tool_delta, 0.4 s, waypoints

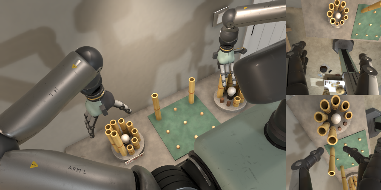R 266 881 801, -1 100 0, 13 0 -99, 47, tips 0 -33 145, 23 100 131, 0 31 146, -23 96 135. L -221 659 423, 0 100 0, 90 0 45, 126, tips 0 76 145, 23 -74 147, 0 -74 147, -23 -74 147. Base. Camera 1953, -12 78 61, 99 15 0

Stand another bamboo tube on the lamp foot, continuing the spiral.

R417489484499500524501t500499500i500501499m500501500r500507494 L500498501500500500500 B500500500
